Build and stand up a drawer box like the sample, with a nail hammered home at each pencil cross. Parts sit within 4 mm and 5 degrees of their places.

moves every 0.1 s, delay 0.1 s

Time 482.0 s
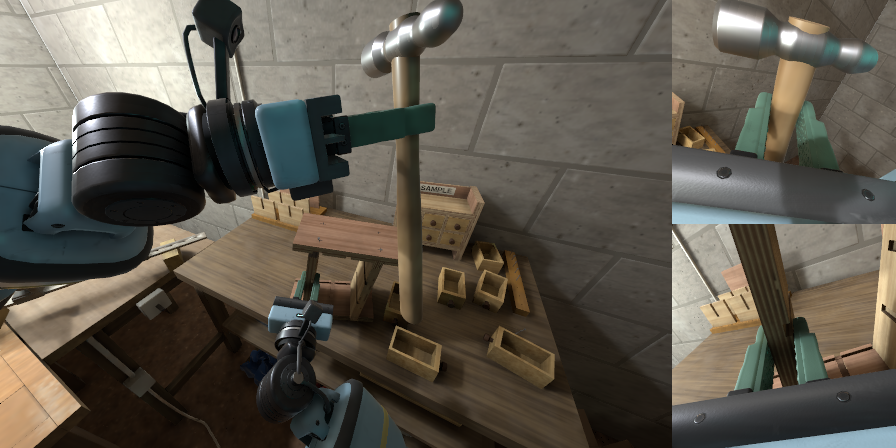C534 R483595342508500600598516492018e542623254 L515511303597490523521487403023e392547285 E496535

L507507464510510502500
L506506471508508502500
L504504478506506501500
L502502488
L501500496501501500500
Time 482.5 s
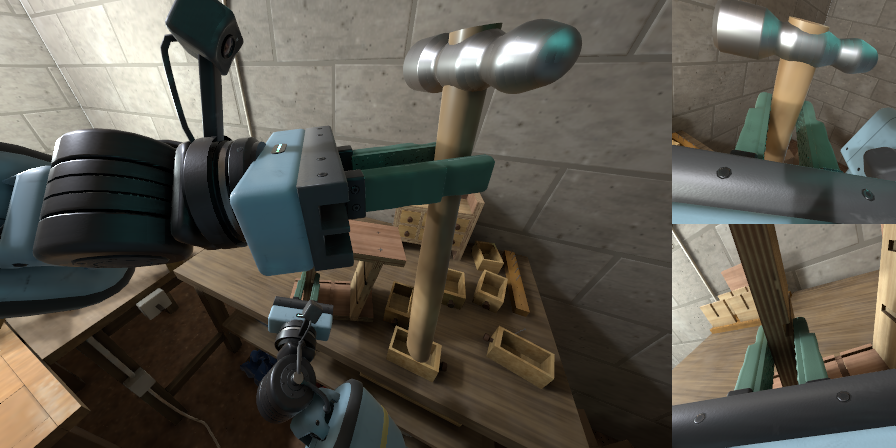C534 R483595342508500600598516492018e542623254 L518514289599490509509500400023e391543285 E496535

hold
hold
L500499500500500500508
hold
hold
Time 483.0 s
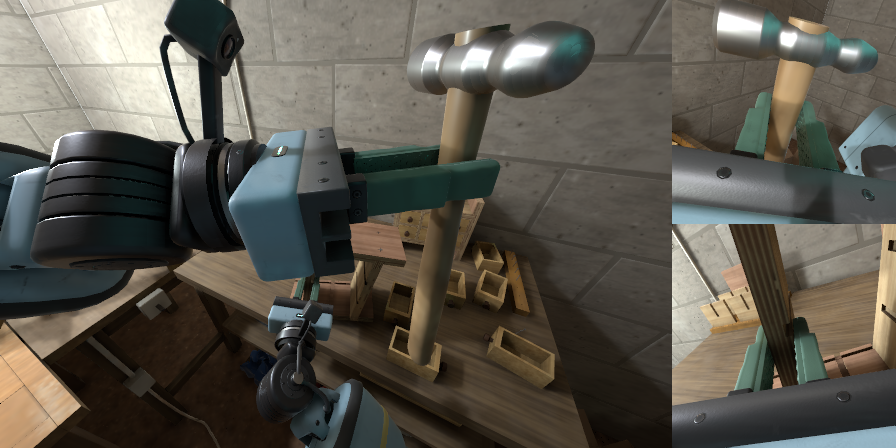C534 R483595342508500600598516492018e542623254 L518514289599491508508500400024e391542284 E496535

L500499500500500499508
hold
hold
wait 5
L500499499500500500510
L500499499500500500505
